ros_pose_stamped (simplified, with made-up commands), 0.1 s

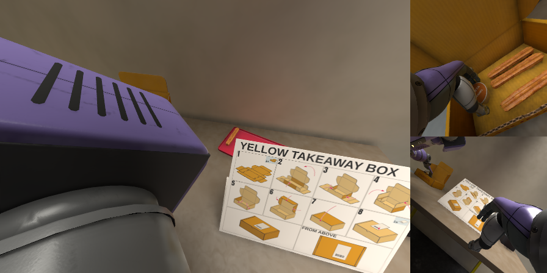R 258 -269 897, 31 53 -79, 39 68 62, 62, tips 15 8 124, 21 85 125, 4 86 125, -12 86 122. L 93 696 813, 0 0 -100, -72 -69 0, 69, tips 15 -5 124, 21 -89 126, 4 -89 125, -12 -89 121. Base. Head 59 44. Camera 136 71 1292, 37 62 -69, 86 -51 0
right_pose: {position: {x: 0.2584, y: -0.2694, z: 0.8974}, orientation: {x: 0.242, y: 0.914, z: 0.315, w: 0.085}}
right_gripper: {position: 0.0622}
right_thumb: {thumb_x: 0.0148, thumb_y: 0.0082, thumb_z: 0.1241}
right_index: {index_x: 0.0206, index_y: 0.0851, index_z: 0.1253}
right_middle: {middle_x: 0.0042, middle_y: 0.0858, middle_z: 0.1253}
right_ring: {ring_x: -0.0123, ring_y: 0.0861, ring_z: 0.1220}
left_pose: {position: {x: 0.0931, y: 0.6961, z: 0.8129}, orientation: {x: -0.920, y: 0.392, z: -0.001, w: 0.002}}
left_gripper: {position: 0.0688}
left_thumb: {thumb_x: 0.0146, thumb_y: -0.0047, thumb_z: 0.1244}
left_index: {index_x: 0.0213, index_y: -0.0885, index_z: 0.1256}
left_middle: {middle_x: 0.0038, middle_y: -0.0886, middle_z: 0.1255}
left_ring: {ring_x: -0.0122, ring_y: -0.0892, ring_z: 0.1214}
base: {forward: 0.0000, left: 0.0000, turn_left: 0.000}
head: {pan: 1.034, tilt: 0.767}

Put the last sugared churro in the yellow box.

right_pose: {position: {x: 0.2583, y: -0.2691, z: 0.8974}, orientation: {x: 0.242, y: 0.914, z: 0.315, w: 0.085}}
right_gripper: {position: 0.0625}
right_thumb: {thumb_x: 0.0149, thumb_y: 0.0085, thumb_z: 0.1241}
right_index: {index_x: 0.0208, index_y: 0.0853, index_z: 0.1258}
right_middle: {middle_x: 0.0037, middle_y: 0.0858, middle_z: 0.1256}
left_pose: {position: {x: 0.0919, y: 0.6942, z: 0.8466}, orientation: {x: -0.919, y: 0.394, z: -0.001, w: 0.002}}
left_gripper: {position: 0.0692}
left_thumb: {thumb_x: 0.0147, thumb_y: -0.0043, thumb_z: 0.1244}
left_index: {index_x: 0.0212, index_y: -0.0887, index_z: 0.1256}
left_middle: {middle_x: 0.0038, middle_y: -0.0886, middle_z: 0.1254}
left_ring: {ring_x: -0.0122, ring_y: -0.0893, ring_z: 0.1213}
base: {forward: -0.0002, left: 0.0001, turn_left: 0.000}
head: {pan: 1.032, tilt: 0.767}
